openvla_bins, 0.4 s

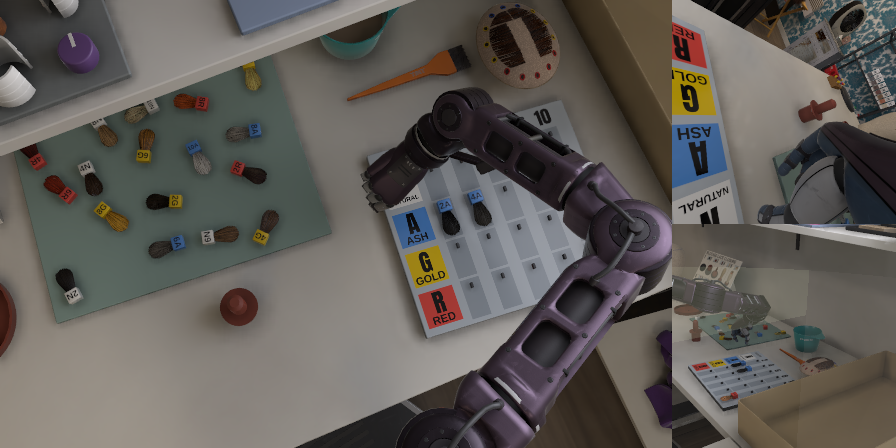R 71 -49 1097, -21 6 98, -65 73 -19, 19, tips 13 17 105, 13 62 106, 5 36 62, -8 34 55, -18 33 50. Base. Camera 1130, 0 -23 -97

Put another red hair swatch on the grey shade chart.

57 112 132 132 117 99 60 128 128 128 128 128 128 128 128 128 128 128 128 128 128 128 128 128 128
